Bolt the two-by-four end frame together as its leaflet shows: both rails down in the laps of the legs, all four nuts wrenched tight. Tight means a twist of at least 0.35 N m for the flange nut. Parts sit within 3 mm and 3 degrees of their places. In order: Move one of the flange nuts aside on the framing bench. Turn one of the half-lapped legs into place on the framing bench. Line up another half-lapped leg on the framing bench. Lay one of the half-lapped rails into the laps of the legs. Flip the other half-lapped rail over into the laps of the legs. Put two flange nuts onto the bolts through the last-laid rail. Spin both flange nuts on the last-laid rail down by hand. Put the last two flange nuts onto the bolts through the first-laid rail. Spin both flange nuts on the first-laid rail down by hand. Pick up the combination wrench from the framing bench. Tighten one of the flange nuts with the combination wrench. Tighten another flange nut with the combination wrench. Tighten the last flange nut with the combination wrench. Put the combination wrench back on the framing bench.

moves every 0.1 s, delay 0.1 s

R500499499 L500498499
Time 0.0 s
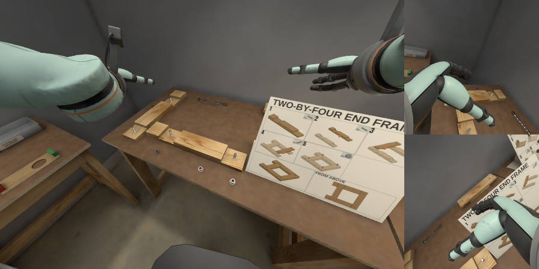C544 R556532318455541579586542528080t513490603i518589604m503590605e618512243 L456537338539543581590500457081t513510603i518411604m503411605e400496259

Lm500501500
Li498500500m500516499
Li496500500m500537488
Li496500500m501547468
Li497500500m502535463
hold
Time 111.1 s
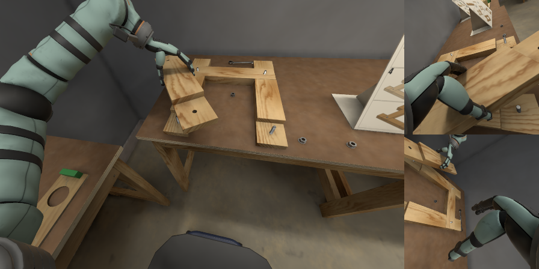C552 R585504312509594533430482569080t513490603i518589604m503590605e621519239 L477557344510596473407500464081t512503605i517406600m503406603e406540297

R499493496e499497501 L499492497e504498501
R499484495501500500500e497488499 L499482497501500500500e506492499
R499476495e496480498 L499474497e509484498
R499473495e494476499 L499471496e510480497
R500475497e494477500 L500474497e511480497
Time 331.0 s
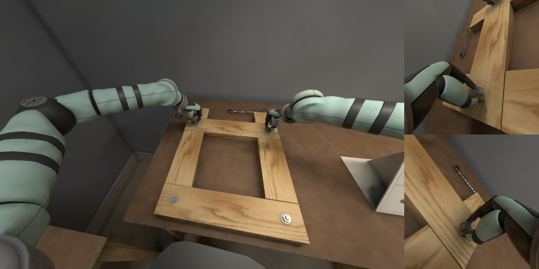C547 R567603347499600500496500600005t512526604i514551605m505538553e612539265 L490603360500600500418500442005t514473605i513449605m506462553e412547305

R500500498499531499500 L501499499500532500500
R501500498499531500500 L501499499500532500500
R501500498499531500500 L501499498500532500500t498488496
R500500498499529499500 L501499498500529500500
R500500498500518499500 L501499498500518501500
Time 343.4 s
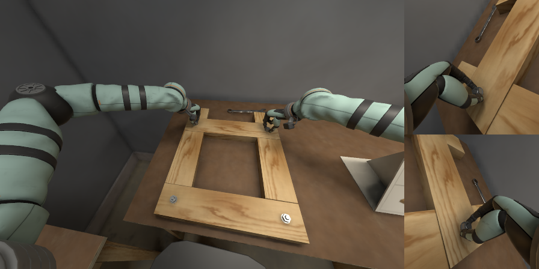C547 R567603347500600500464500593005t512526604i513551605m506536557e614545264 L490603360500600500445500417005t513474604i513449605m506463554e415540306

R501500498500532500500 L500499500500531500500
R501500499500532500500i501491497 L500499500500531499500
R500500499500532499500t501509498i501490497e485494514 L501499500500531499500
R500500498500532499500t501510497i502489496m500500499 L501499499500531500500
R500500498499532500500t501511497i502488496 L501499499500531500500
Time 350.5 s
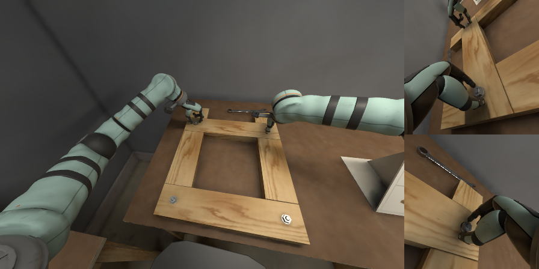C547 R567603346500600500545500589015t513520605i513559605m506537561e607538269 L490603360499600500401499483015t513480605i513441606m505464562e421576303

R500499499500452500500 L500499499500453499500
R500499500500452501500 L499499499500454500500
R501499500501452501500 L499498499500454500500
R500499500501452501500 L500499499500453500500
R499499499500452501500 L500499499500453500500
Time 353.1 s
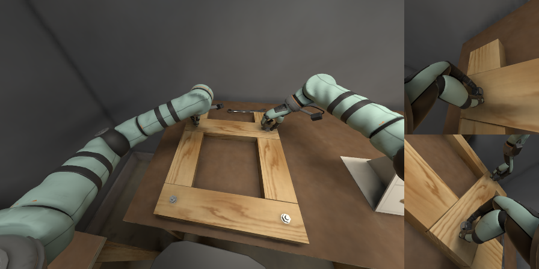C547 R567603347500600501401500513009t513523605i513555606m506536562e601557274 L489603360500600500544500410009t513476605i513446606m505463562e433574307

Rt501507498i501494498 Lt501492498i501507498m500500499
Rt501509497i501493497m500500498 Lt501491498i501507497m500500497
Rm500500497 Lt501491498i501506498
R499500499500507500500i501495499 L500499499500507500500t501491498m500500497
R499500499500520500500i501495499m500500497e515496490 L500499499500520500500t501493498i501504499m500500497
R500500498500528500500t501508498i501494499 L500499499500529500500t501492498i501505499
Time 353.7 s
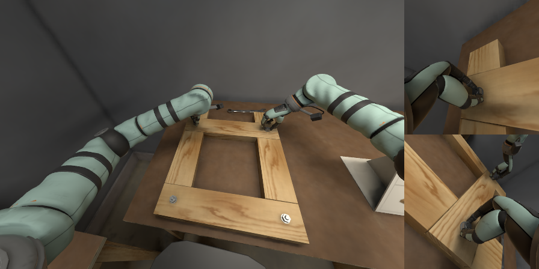C547 R566603347500600501401500515006t512526604i513552604m506536560e602557273 L489603360500600500542500409006t513475604i513449605m505463560e432575307

R500500498500531500500t502509497i501493498m500500497 L499499500500532499500t500491498i501507498m500500497
R500500499500532500500t503510498i501492498 L499499500500532499500t500490497i501509497
R500500499500532500500t503511497i501491497m500500497 L500499500500532500500t500489497i501510497m500500497
R500500499500531501500 L500499500500532500500t500488496
R500500499500531501500e503480496 L500499499500532499500m500500498
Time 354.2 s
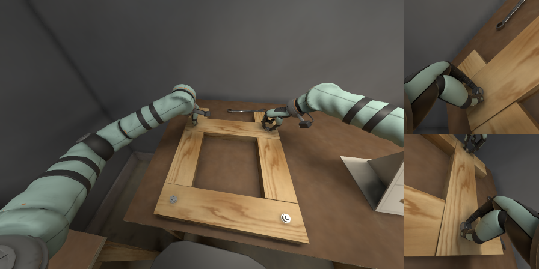C547 R567603347500600500427500568005t512526604i513551605m506537556e613550265 L489603360499600500482500402005t513474604i513449605m505463556e421576303

R500501499500532500500t503512497i501490497m500501498 L500499499500532499500m500499498
R500501499500531500500 L500499500500532499500i502511496
R500500499500531500500 L500499500500532500500
R500501499500531500500 L501499500500531500500
R500501499500531500500 L501499499500531500500
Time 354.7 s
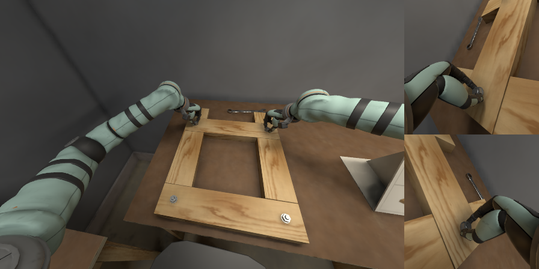C547 R567603347500600500472500596005t512527604i513551605m506537553e613540265 L490603360500600500433500426005t513474604i513449605m505462553e416576302

R500501499500531500500 L500499499500532500500
R500501499500531500500 L501499499500532500500
R500501499500531499500 L501499499501532500500
R500501499500532499500 L501499499501532500500
R500501499499532500500e476494517 L501499498500532500500
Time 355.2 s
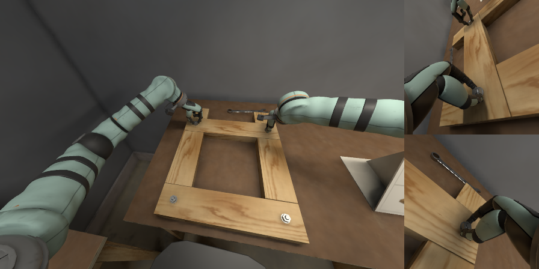C547 R567603347500600501536500593005t512526605i513551605m506538553e606537270 L490603360500600500401500484006t513474604i513449605m505462553e422575304

R500501499499524500500 L501499498500524501500
R500501499500511499500 L501499499500511501500
hold
hold
R500499499500500500500t504512496i501491497 Lt501492498i501506498
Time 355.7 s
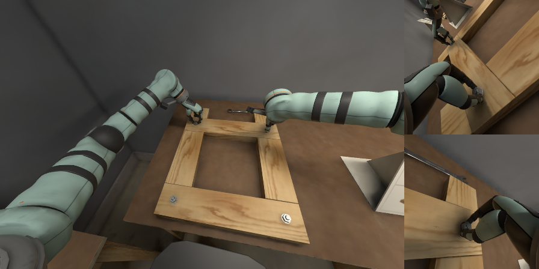C547 R567603347500600501565500576005t512526605i513551605m506538553e599534275 L490603360500600500402501518006t513474604i513449605m505462553e429572307

hold
Lt501491498
hold
R500499499
hold
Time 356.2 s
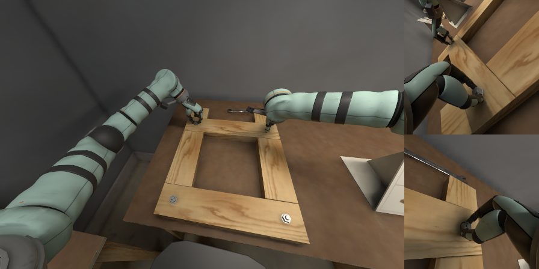C547 R567603346500600501565499576005t512526604i513551605m506538553e599534275 L490603360500600500402500518006t513475605i513449605m505462553e429572307

hold
hold
Rt504511497
Rt502505499i501496499 Lt500496499i500503499
Rt499500500i500501500 Lt500501500i500499500
Rt500499500
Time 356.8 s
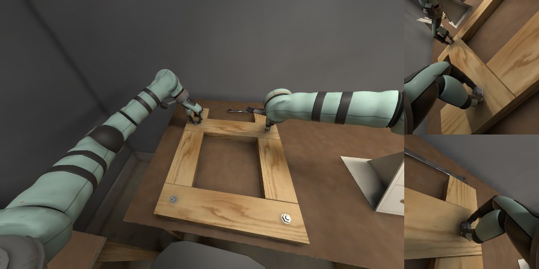C547 R567603346500600501565499576006t513526604i513551605m506538553e599534275 L490603360500600500402500518006t513475605i513449605m505462553e429572307

Rt500498500i500502500 Lt500502500i500498500
Ri500502500 Lt500502500i500498500
Rt501497500i500503500 Lt500503500i500496500
Rt501496500i500504500 Lt500504500
Rt500496500i500502500
Rt500498500i500502500m500499502 Lt500502500
Rm500500505
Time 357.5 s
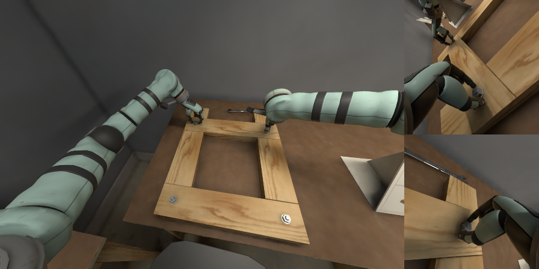C547 R567603346500600501565500576014t513521605i513557605m506538553e599534275 L490603360500600500402500518014t512480605i513444605m505462553e429572306

R500498499500488500500m500499506 L499498499500487500500t501499500i500499500m500501504
R500498499499469500500i500501500m499499506 L499497499500468500500t500499500m500502506
R500498498500457500500m499500504 L499496499500456500500i499498501m500501506
R500498498501453501500 L499497499500453500500m500500505
R501498499500453501500m500500502 L500498498500453500500i500499500m500500502
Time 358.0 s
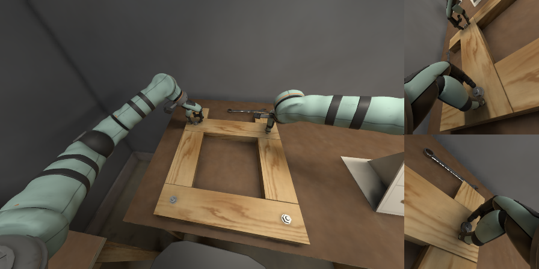C547 R567603346500600500531500595014t513520605i513558605m505536560e607537269 L490603360499600500403499476014t513480605i513443605m505464558e420574303

R501499500500453500500 L500498499500453499500m500500502e492501497
R500499500501453501500m500500501 L499499499500452499500m500500502
R500498500501453501500 L499500499500452500500
R501498500501453501500 L500499499500452500500
R500499499500453501500 L500498499500452500500
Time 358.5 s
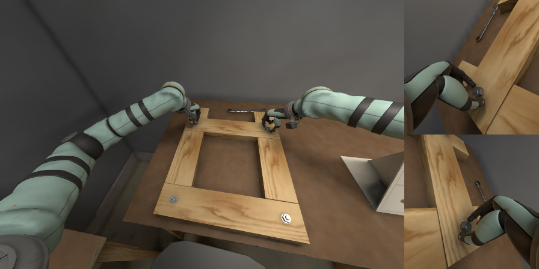C547 R567603346501600500445501583015t513520605i513558605m505536562e614545264 L489603360500600499460499409015t513480605i513442605m506464562e416573303

R499500498500453501500 L500499499500452501500
R498500499500453501500 L499501498499452501500
R498500499500466500500 L499500498500465501500
R498500498500485500500 L499499499500484502500
L499499498500496501500
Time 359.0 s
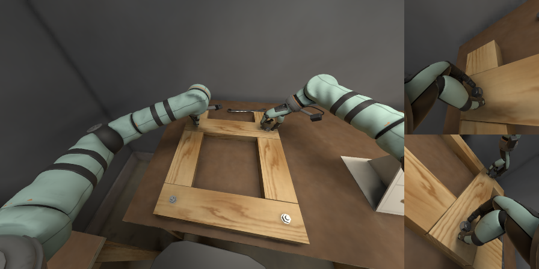C547 R566603346499600501401499516014t514520605i513558605m505536562e602556273 L489603360501600500541500409014t513480605i513442605m506464562e430571307

hold
Rt499501500i500501500 Lt500499500
Rt500505500i500496500 Lt500494500i500504500
hold
Rt500506500 Lt500494500i500504500
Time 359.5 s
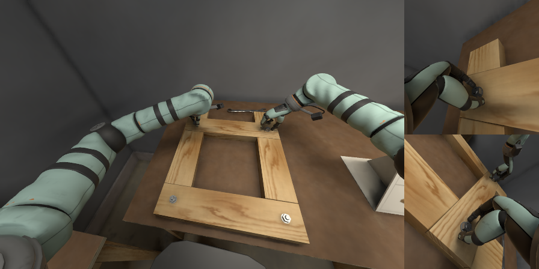C547 R566603346499600500401499513013t513521605i513557605m505536562e601556274 L489603360500600500544500410011t513478605i513443605m506464562e432570308

Rt500506500i500496500 Lt500494500i500504500
Rt500506499i500496500 Lt500494499i500504500
Rt500507499i500496500 Lt500498499i499500500
Rt500503499i499500500 Lt501494498i501504499
Rt500506499i500496499 Lt501492498i501506498m500500498
Rt500508498i501493498m500500498 Lm500500497
Rm500500497
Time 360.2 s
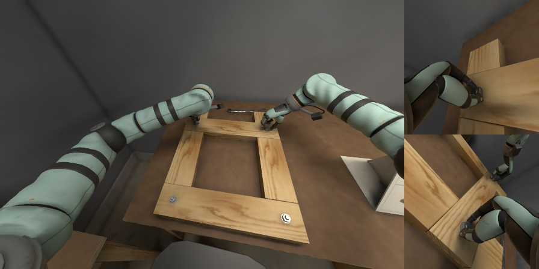C547 R566603346499600500401499513007t513525605i513553605m505536562e601556274 L489603360500600500544500410005t513474605i513447605m506464562e432570308

R499500499500509499500t500508498 L499499500500508500500m500500497
R499500499500522499500m500500497 L500499500500521500500
R500500499500530500500 L499499500500529500500
R500500500500532500500t502508498m500500498 L499499500500531500500
R500500500500532500500 L499499500500532500500t500491497i501507498m500499498
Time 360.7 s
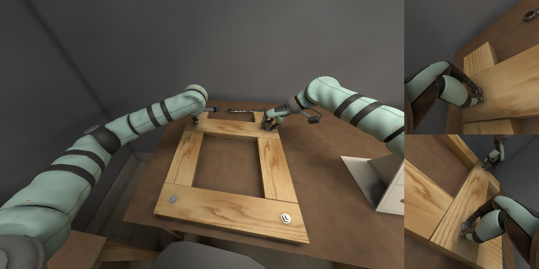C547 R566603346500600500408500539005t511526605i513552605m505536558e608555269 L489603360499600500519500402005t513473605i513448605m506464558e426572306

R500500499500532501500e511484490 L500499500500532499500t500490497i501508498
R500500499500532501500 L500499500501531499500t500489496i502509497m500500498
R500500499500531500500t503509498i501494498m500500499 L500499500501531499500t500488496i502510497m500500498
R500500499500531500500t503510498i501493498 L500499500500531499500
R500500500500532500500t503511497i501491497m500501498 L500498500500531500500
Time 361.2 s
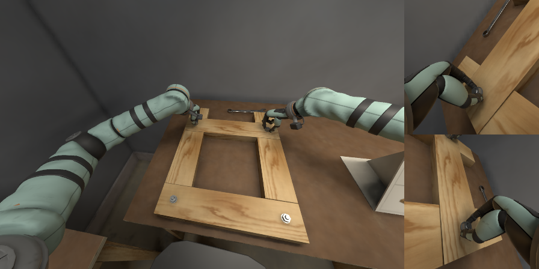C547 R567603347500600500447500585005t512526605i513552605m505536557e614545264 L490603360499600500460500408005t513473604i514448605m506463555e416574303

R500500500500531500500 L500498500500531500500m500499498
R500501499500531500500t503513496i501490497m500500498 L501499500500531499500
R500500499500532500500m500500498 L501499500500531499500
R500500499500532499500 L501498500500531500500
R501500500500531499500 L501499499500531500500
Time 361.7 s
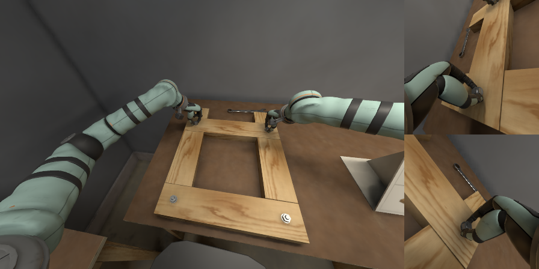C547 R567603347499600500505500600005t511527604i513552605m505537554e611539266 L490603360500600500415500447005t513473604i514449605m506462553e415574302

R501500499500531499500 L502499499500531500500
R500500499500532499500 L502499499500531500500
R501500499500532499500 L502499498500531500500
R501500499500523500500e480494513 L502499498500523500500
R501500499500510499500 L502499499500510501500
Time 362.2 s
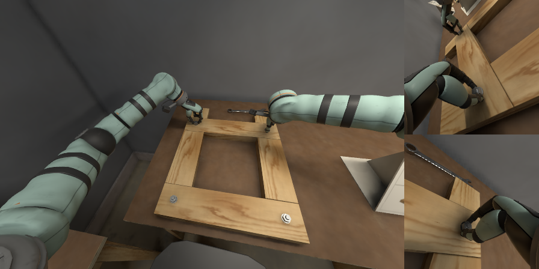C547 R567603347499600501561500580005t512527604i513551605m505537554e601536274 L490603360500600500400500504005t514473604i514449605m506462553e425572306

Rt505512496m500501499 L502499498500503501500
hold
L501499499
hold
hold
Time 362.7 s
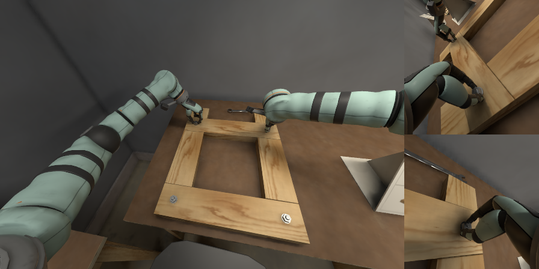C547 R567603346500600501567499574005t512527604i513551605m505538553e599534275 L490603360500600500401500513006t514474604i514449605m506462553e427571307

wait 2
Rt502507498i501494498 Lt499493498i500505498
Rt500501500i500499500 Lt500499500i500501500
Rt500499500i500501500 Lt500501500i500499500
Rt500498500i500502500 Lt500501500i500498500
Rt500498500i500502500 Lt500502500i500498500
Rt500497500i500503500 Lt500502500i500497500
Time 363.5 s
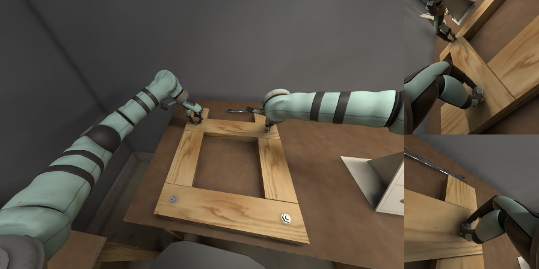C547 R567603347500600501567499574008t513525604i513553605m505538553e599534275 L490603360500600500401500513009t514476605i513447605m506462553e427571307

R500500499t500495500i500506500m500500502 Lt500504500
Rt500494500i500506500m500499506
Ri499506500m500500505 Lt500504500
Rt500495500m500500505
R500499499499491500500m500500502 L499498499500491500500
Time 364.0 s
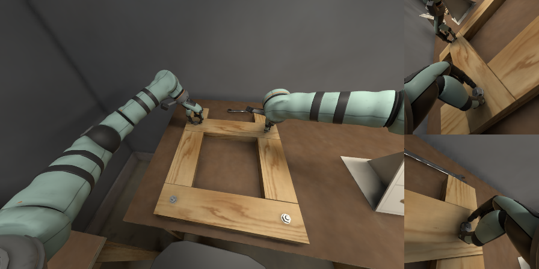C547 R567603347500600501567499574015t513521604i513559605m505538558e598534275 L490603360500600500401500513013t514479604i513445605m506462553e427571306

R500498499499472500500t500498500i500502500m500499504 L499497499500472500500t500502500
R500498498500457500500t500506500i501496500 L500496499500458500500
R500498498500453500500t501511498i502490498m500499499 L500496498500454500500t499500500i500498500m500501504
R500498498500452500500t501513498i502488498 L500498498500454500500t499499500m500500505
R500499499500452501500t500497501i500501501m500500501 L500499499500454499500m500500505
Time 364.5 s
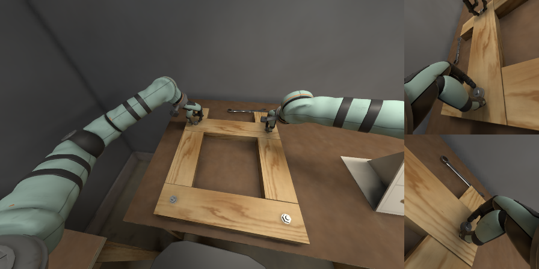C547 R567603346501600499510501600008t513525603i514555604m505536560e609538268 L490603360499600500413499450015t513481605i513444605m506463555e416572303

R501498500500452501500t499494501i499505501m500500502 L499499499500454499500m500500505e501499501
R501498500501453501500t498493501i498506501 L499499499500454500500i499499501
R500498500501453501500t499497500m500500501 L500499499500454500500m499501504
R500498500500452501500i500501500 L500498499500453500500
R499499499500452501500i500499500 L500499498500453501500
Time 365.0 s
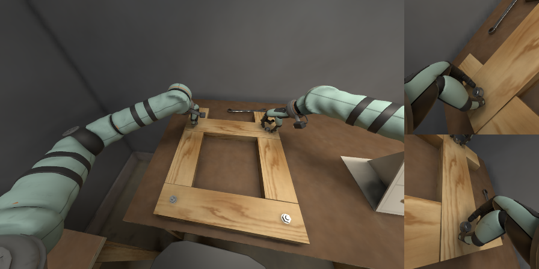C547 R567603346501600500428501569015t512520604i512559605m505536562e613547264 L489603360500600499484500401015t513480605i513441606m505463561e417570304

R498500498500452501500 L499501498500453501500
R499501498501462500500 L499501498500462501500
R498500498501481500500 L499500498500481501500
Li500500499
R499500499
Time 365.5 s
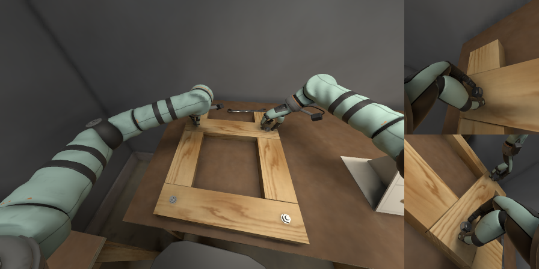C547 R566603346499600501401499513015t513520604i512558605m505536562e602556274 L489603360500600501544501410015t513480605i513442606m505464562e430567308

R500500499499500499500t500501500 L500499499
hold
hold
Rt500504500i500495500 Lt500495500i500503501
hold
Rt500504500i500495500 Lt500495500i500504500
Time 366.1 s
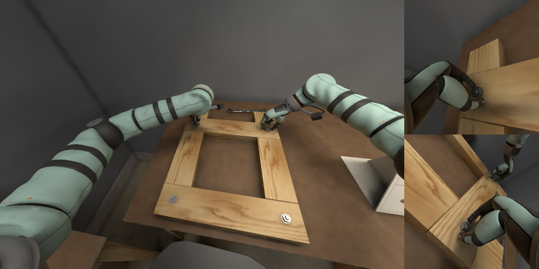C547 R566603346500600500401499513014t513520604i512558605m505536562e601556274 L489603360500600501544500410015t513480604i513442605m505463562e431567308

Rt500504500i501494500 Lt500496500i500507500
Rt500501500i501494500 Lt500496500
Rt500499500i501493499 Lt500501500i501506500
R500501499i501492499 Lt500498499i501505498
Rt500501500i501495499 Lt500493498i501508497m500500499
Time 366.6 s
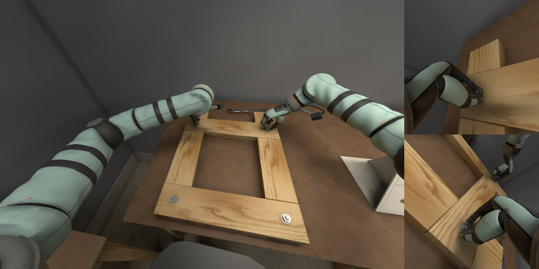C547 R566603346499600500401499513008t513523604i513553606m505536562e601556274 L489603360500600501544501410007t513475605i513447606m505463562e431567309

Rt500506499i501494498 Lt501491498i501508497m500500497
Rt501509498i501493497m500500498
R501501499500507500500m500500497 L500499499500506500500
R501500499500519500500i501493498 L500499499500519500500t501491498i502509498m500500497
R501500499500529499500t501508498i501492498m500500497 L500499499500528500500t501490497i502510497
